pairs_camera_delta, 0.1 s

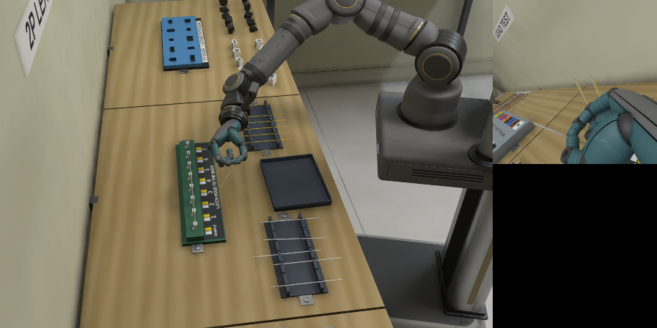R -18 2 1142, 47 76 -45, -88 33 -35, 0, tips 13 34 90, 16 42 92, 6 37 58. Base. Camera 1647, 0 -78 -63

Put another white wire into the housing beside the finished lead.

position x=+37 y=+31 z=-2 rotation rx=+14.4 ry=-17.6 rz=-1.4 thumb thumb_x=+1 thumb_y=+4 thumb_z=-2 index index_x=+0 index_y=-4 index_z=-2 middle middle_x=+0 middle_y=+0 middle_z=+0 | base forward=+0 left=+0 turn_left=+0.0
